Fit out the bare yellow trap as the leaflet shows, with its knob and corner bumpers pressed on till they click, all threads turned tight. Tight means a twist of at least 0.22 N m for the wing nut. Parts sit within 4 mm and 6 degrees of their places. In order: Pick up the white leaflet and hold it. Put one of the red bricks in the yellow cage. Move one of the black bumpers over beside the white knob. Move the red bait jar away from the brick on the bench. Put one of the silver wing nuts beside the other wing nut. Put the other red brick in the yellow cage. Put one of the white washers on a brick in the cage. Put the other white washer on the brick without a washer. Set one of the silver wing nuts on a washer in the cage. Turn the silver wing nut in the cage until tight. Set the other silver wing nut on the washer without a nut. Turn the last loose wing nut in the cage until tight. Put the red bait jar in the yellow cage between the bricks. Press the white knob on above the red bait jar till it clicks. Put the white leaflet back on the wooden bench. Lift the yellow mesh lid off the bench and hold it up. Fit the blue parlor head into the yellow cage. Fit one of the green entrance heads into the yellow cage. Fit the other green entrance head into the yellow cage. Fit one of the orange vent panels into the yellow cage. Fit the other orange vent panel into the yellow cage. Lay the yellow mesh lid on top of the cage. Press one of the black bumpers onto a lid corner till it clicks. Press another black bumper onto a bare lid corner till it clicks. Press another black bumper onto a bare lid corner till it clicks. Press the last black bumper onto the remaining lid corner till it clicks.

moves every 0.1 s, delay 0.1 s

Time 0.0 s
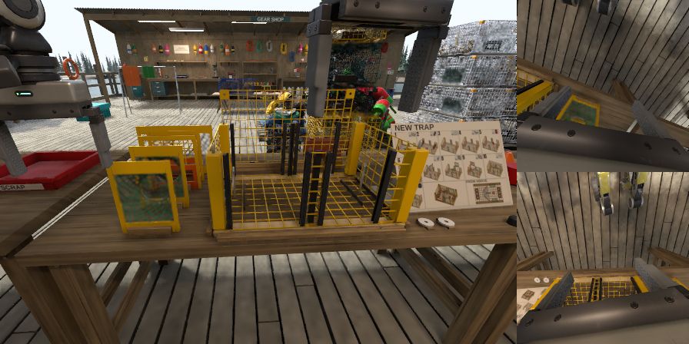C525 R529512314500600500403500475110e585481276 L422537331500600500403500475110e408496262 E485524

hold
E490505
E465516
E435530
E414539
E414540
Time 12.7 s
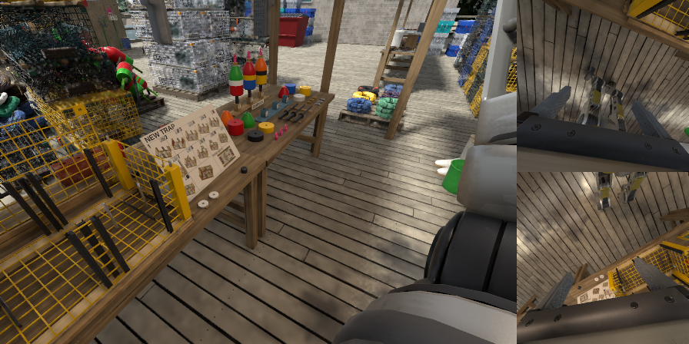C537 R489507319500600500424500436110e556477309 L406571232513599503543492590110e389532160 E460536

R501500500 B514499420
B515499418
L500500501 B515499416
B515499415
B515499414
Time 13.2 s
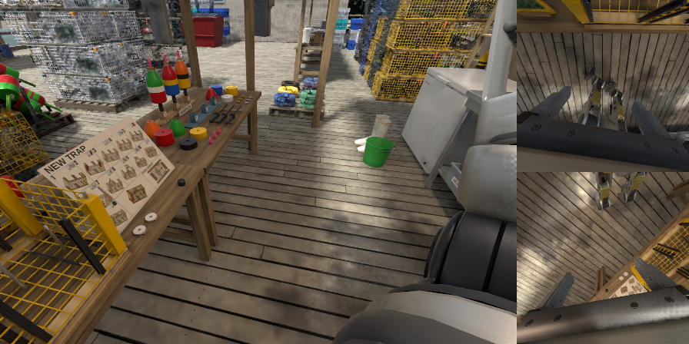C537 R489507319500600500424500436110e556477309 L406571232513599503543492590110e389532160 E460536

B516499414
B516499414
B516499414
B515499415
B515498416
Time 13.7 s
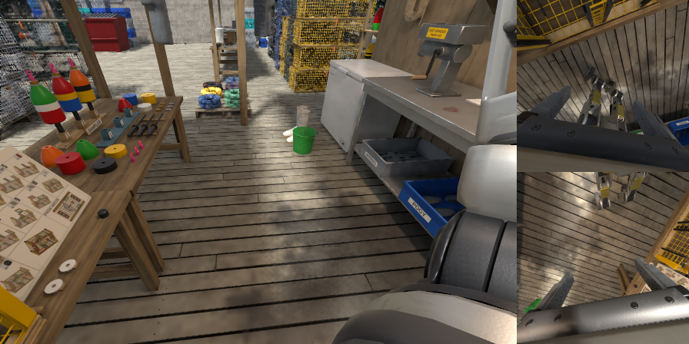C537 R489507319500600500424500436110e554477310 L406571232513599503543492590110e391532156 E460536

B515498417
B515499419
B514499422
B513499424
B513499427
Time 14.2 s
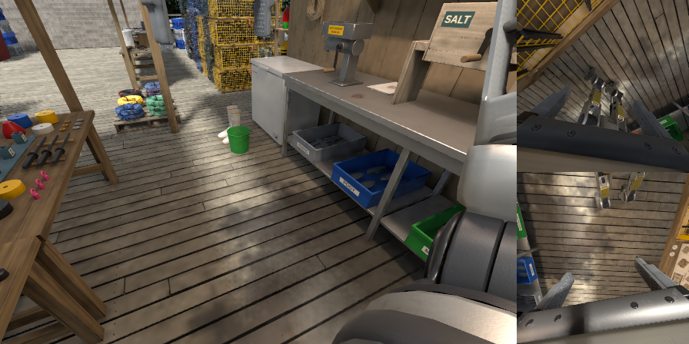C537 R489507319500600500424500436110e554477310 L406571232513599503543492590110e391532157 E460536

B513500430
B512500433
L500500499 B511499437
B511499441
B510499445
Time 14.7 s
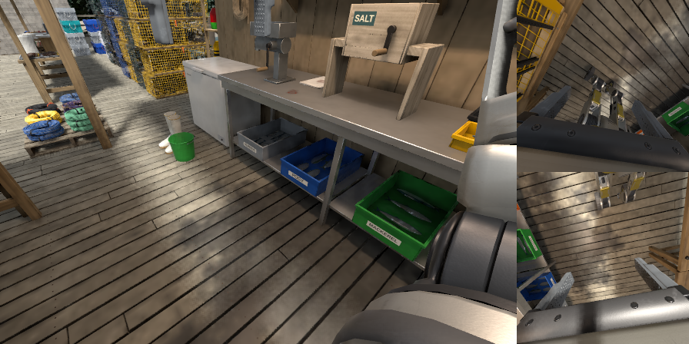C537 R489507319500600500424500436110e555477310 L406571232513599503543492590110e390532157 E460536

R499500500 B509500449
B508500454
B508500459
B507500464
B506500469
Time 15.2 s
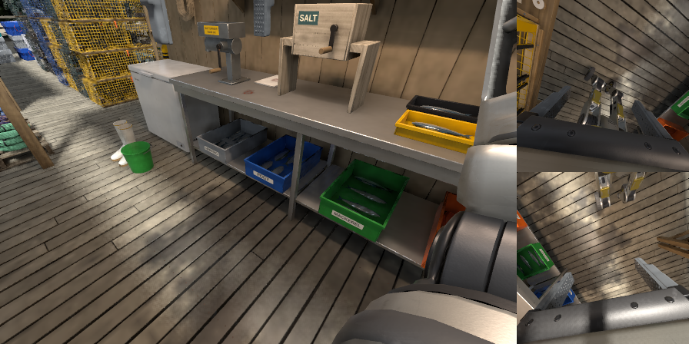C537 R489507319500600500424500436110e555477310 L406571232513599503543492590110e390532158 E460536

L500500499 B504500474
B503499479
B503500485
R499500500 B502500491
L499500499
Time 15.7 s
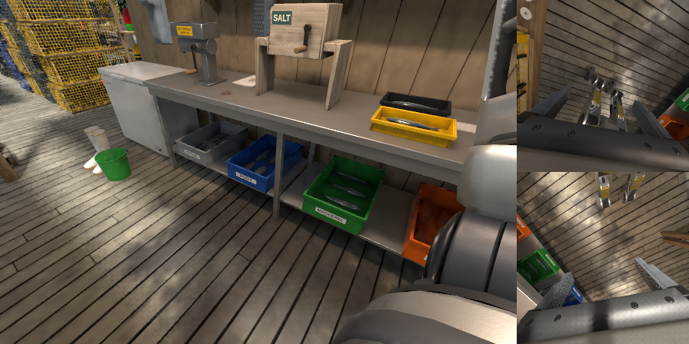C537 R489507319500600500424500436110e556477309 L406571231513599503543492590110e389532160 E460536

B503500503
B508500510
B515500518
B522500526
B529501534
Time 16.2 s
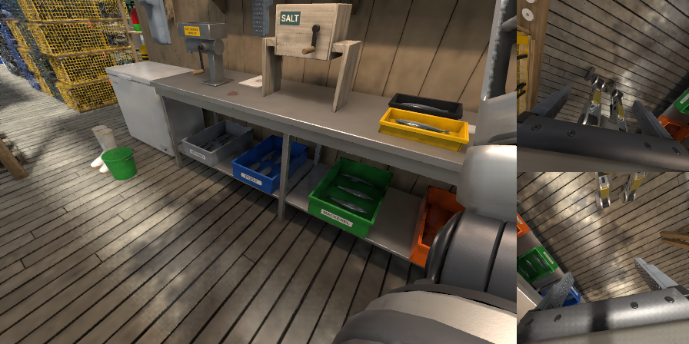C537 R488507319500600500424500436110e557477308 L406571231513599503543492590110e389532160 E460536

R499500500 B534502541
R498500500 B540502548
B545502555
B549502561
B553503566
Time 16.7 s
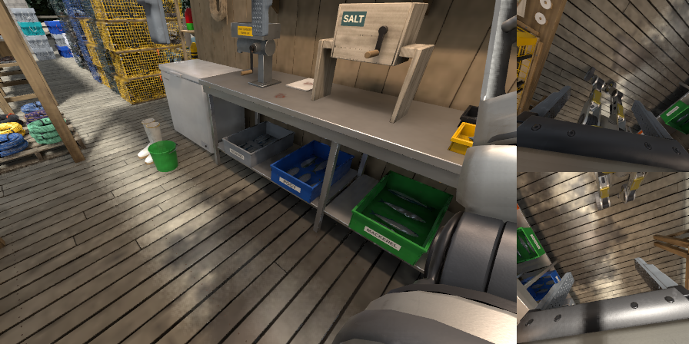C537 R488507319500600500424500436110e559477306 L406571231513599503543491590110e389532160 E460536

R499500500 L499500499 B557504570
B561505574
B564505578
B566505580
B567505582
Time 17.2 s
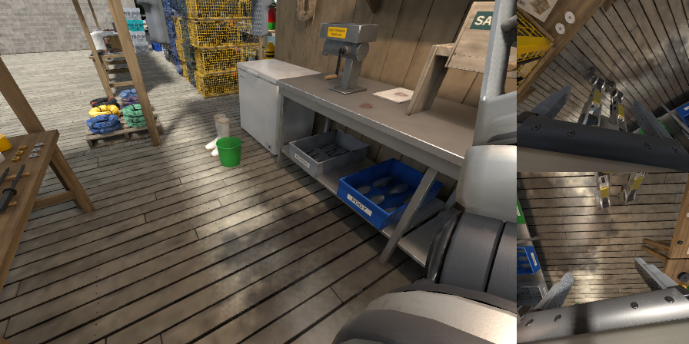C537 R488507319500600500424500436110e560477305 L406571231513599503543492590110e389532160 E460536

L500501499 B567505583
B567505583
L500500499 B567505582
B566505581
B565505579
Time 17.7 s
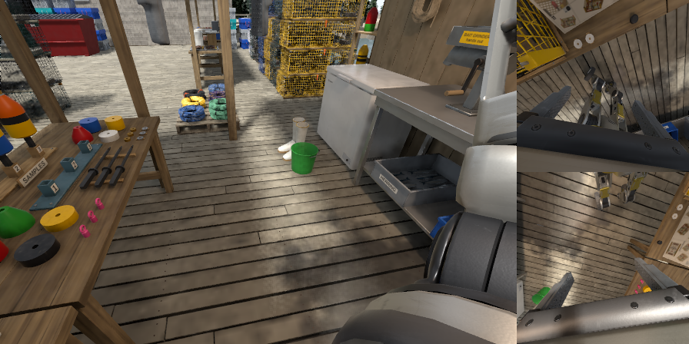C537 R488507319500600500424500436110e560477305 L406571231513599503543492590110e389532160 E460536

B562504576
B559504573
B555504568
B551503563
L500500500 B547502557
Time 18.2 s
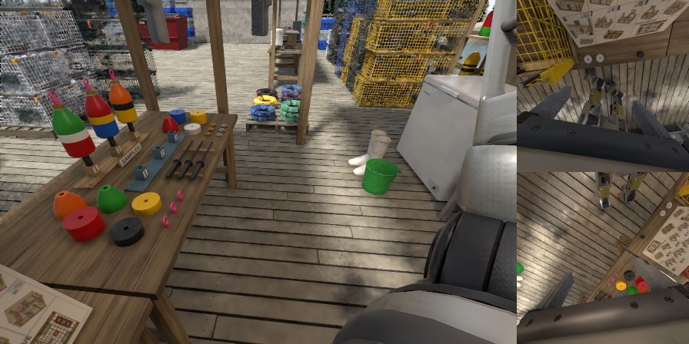C537 R488507319500600500424500436110e559477306 L406571231513599503543491590110e389532160 E460536

B542502551
B537502545
B531501538
B524500530
L501500500 B518500522
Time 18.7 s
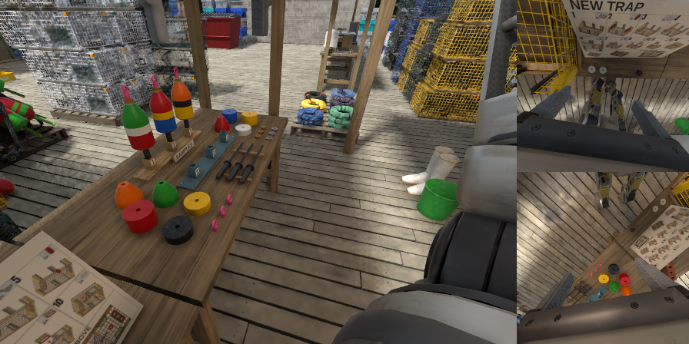C537 R488507319500600500424500436110e558477307 L406571231513599503543491590110e389532160 E460536

R502499499 B512500515
R502500499 L500500500
hold
hold
R500499500
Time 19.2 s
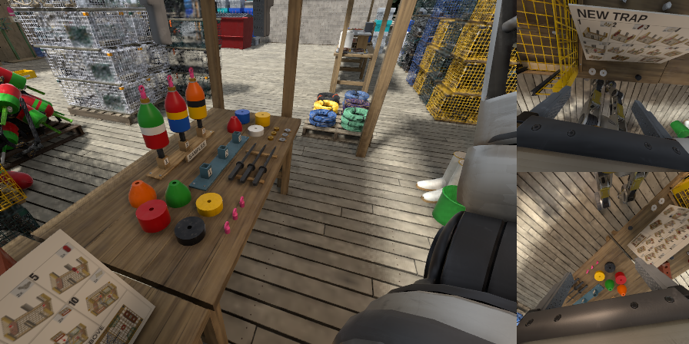C537 R489507319500600500424500436110e556477309 L406571231513599503543492590110e389532160 E460536

hold
hold
hold
L497502510502508502493
L493505522505517503481
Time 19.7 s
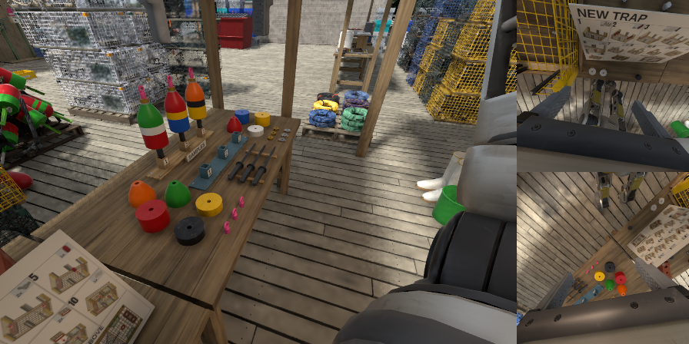C537 R488507319500600500424500436110e556477309 L406571233512599504547491588103e388532161 E460536

L489508534508526505500
L487509542510533507486
L485510548512538508500
L484510552513540508485
L484510553513541508500
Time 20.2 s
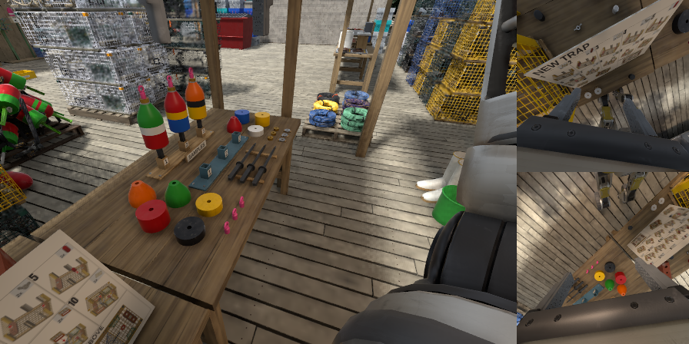C537 R488507319500600500424500436110e556477309 L399575253507599515586487549064e384533173 E460536

L485510552513541509489e494505530
L487510548512538508500e496503528
L488508542511533507495
L491506532509525506500
L494504522506517504500
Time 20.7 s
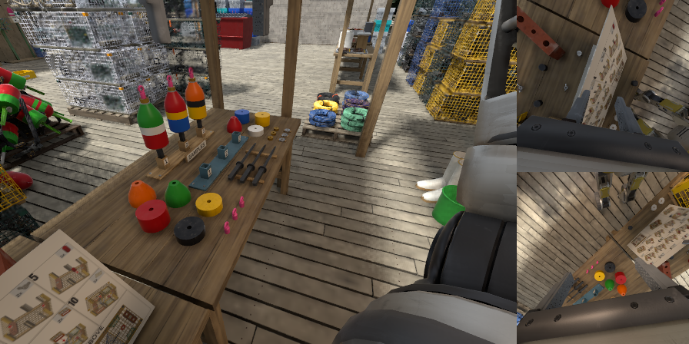C537 R488507319500600500424500436110e556477309 L392581279509595531597498477046e381536191 E460536

L497502512503509502500
hold
hold
hold
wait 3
L493511501500499500500
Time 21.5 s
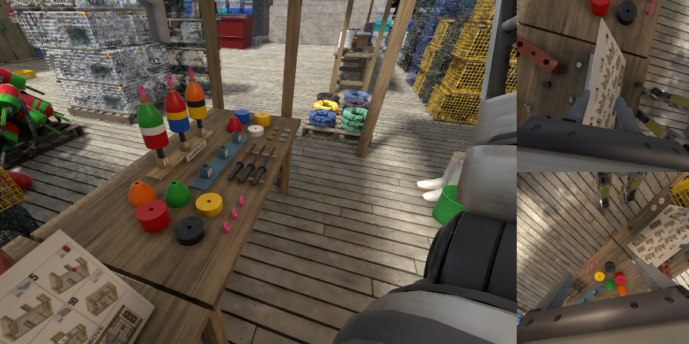C537 R488507319500600500424500436110e556477309 L391581282510594533595500470046e381537193 E460536

L487524503
L485533504500499500500
L487537504500498500500
L493537502
L500532500501500500493
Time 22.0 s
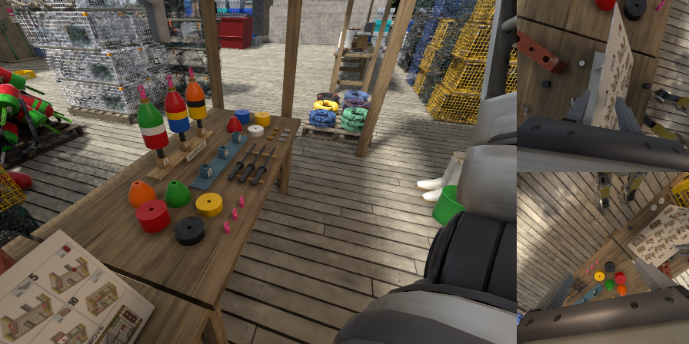C537 R488507319500600500424500436110e556477309 L385594284510594533596500472046e381542194 E460536

L512515496
L521498493500500500494
L526489492
L527489492500500500493
L527491492
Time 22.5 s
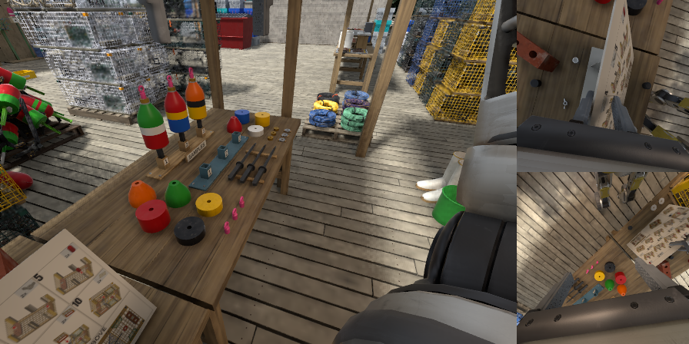C537 R488507319500600500424500436110e556477309 L394599281510594533596500472026e381544191 E460536

L527492492500500500493
L528493492
L528494492500500500495e500495501
L528495492
L527496492500500499496
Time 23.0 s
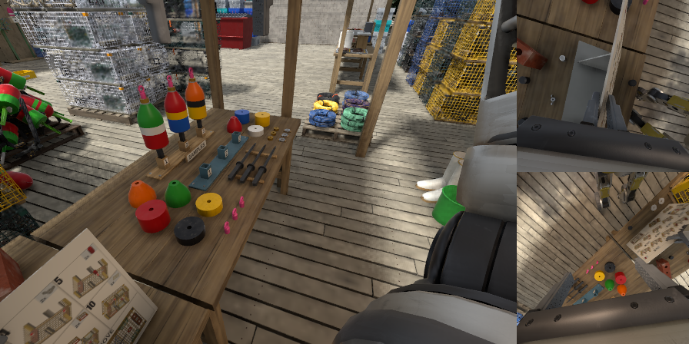C537 R488507319500600500424500436110e556477309 L409596277509594533596501472014e381542190 E460536

L525497493
L522498494
L513499496
hold
L500500500
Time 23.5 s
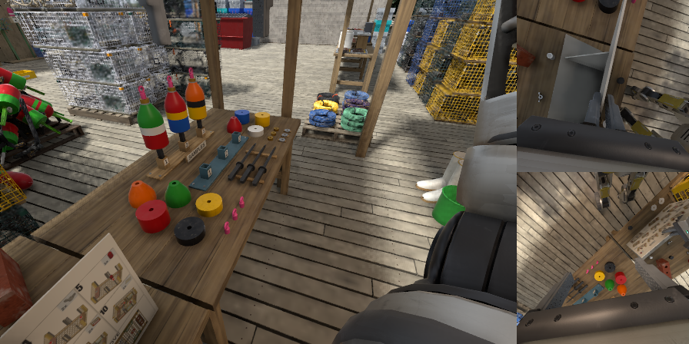C537 R488507319500600500424500436110e556477309 L419595274510594534596500472010e381543191 E460536

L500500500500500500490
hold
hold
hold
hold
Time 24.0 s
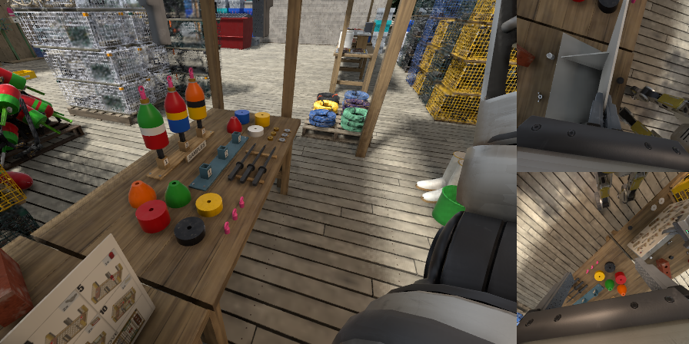C537 R488507319500600500424500436110e556477309 L419595274510594534596500472003e381543191 E460536

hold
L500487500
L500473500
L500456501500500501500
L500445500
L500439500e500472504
